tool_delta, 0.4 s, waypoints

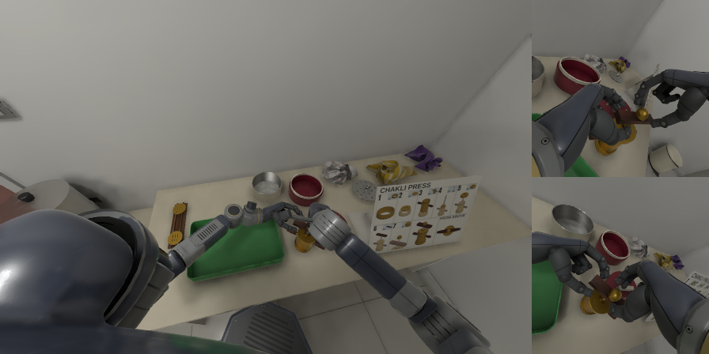R 158 574 281, 0 100 0, 30 0 95, 40, tips 15 19 124, 24 74 125, 6 74 125, -10 40 66, -22 40 59. L 115 608 307, 83 30 -47, -49 0 -87, 39, tips 15 -20 124, 24 -74 125, 6 -74 125, -10 -40 66, -22 -39 60. Base. Head 20 49. Camera 760, 0 75 66, 100 0 0

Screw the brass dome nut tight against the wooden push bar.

R499500500500500409501t500500500i499500500m500500500r500500500l500500500 L500500500500500500501t500500500i500499500m500499500l500500500 B500500500
